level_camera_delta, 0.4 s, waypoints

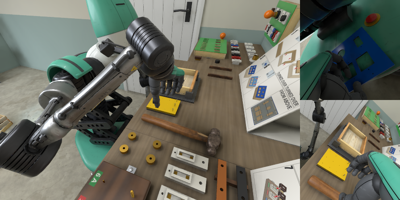R 28 259 342, 1 100 5, 40 -5 92, 47, tips 15 16 124, 21 77 125, 4 77 125, -13 77 121, -27 80 109. L -118 928 682, -1 100 -2, 100 1 -9, 9, tips 31 -27 105, 20 -59 107, 6 -43 75, -10 -41 66, -21 -39 60. Base. Camera 1185, -1 62 78, 100 2 0

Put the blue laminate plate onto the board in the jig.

R500501500500500500501t500500500i500499500m500500500r500499500l500500500 L500502500501500499518t480511501i497484500m500500500r501501500l500500499 B500500500
